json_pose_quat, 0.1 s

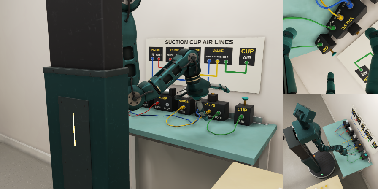R 407 -216 130, 80 -20 -57, 59 4 81, 148, tips 0 -84 153, 73 42 152, -73 42 152. Base. Camera -672 -518 376, 84 50 -20, 51 -86 0
{"arm": {"position": [0.407, -0.216, 0.130], "rotation": [0.390, 0.647, 0.605, 0.253], "gripper": 0.148, "thumb": [0.000, -0.084, 0.153], "index": [0.073, 0.042, 0.152], "middle": [-0.073, 0.042, 0.152]}, "base": [0.000, 0.000, 0.000]}

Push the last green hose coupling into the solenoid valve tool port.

{"done": true}
